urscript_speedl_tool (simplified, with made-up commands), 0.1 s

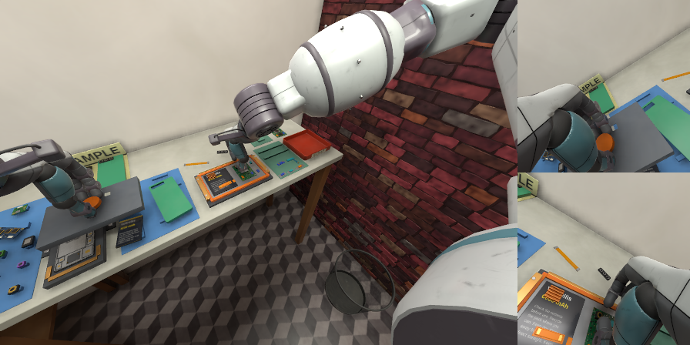R -68 390 439, 0 100 0, -42 0 91, 7, tips 24 39 134, 26 78 135, 9 54 92. L -359 309 224, 1 100 3, 53 2 -85, 27, tips 21 -35 154, 34 -83 155, 8 -83 155. Base. Camera 427, 0 70 71, 100 0 0

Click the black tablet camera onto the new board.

right: speedl(in_tool([0.000, 0.012, 0.027, 0.00, 0.00, 0.00]), a=5)
right: rq_move(239)
right: set_thumb([0.000, 0.000, 0.000])
right: set_index([0.000, 0.000, 0.000])
right: set_middle([0.000, 0.000, 0.000])
left: speedl(in_tool([0.000, 0.000, 0.000, 0.00, 0.00, 0.00]), a=5)
left: rq_move(229)
left: set_thumb([0.000, 0.000, 0.000])
left: set_index([0.000, 0.000, 0.000])
left: set_middle([0.000, 0.000, 0.000])
set_base([0.000, 0.000, 0.00])
